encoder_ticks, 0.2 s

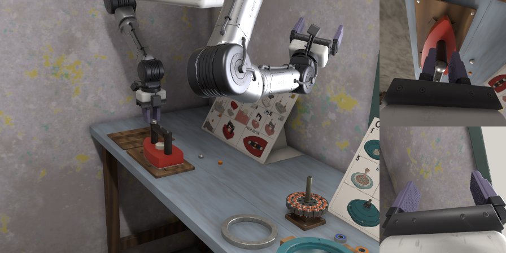R joints -51 16 4 133 9 47 15, 230 -274 514, 76 17 62, 30 -95 -12, 94. L joints 34 57 -121 116 8 -53 -1, 109 299 144, 0 0 -100, 98 -22 0, 26. Torso joints 654. Base. Camera -880 -968 696, 64 69 -34, 74 -68 1
1470,2230,2098,3564,2149,2578,2213,94,2433,2701,670,3369,2141,1442,2034,26,654,0,0,2048

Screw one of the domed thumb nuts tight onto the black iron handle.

1467,2231,2101,3565,2150,2578,2214,94,2406,2667,680,3380,2128,1398,2055,26,654,0,0,2048
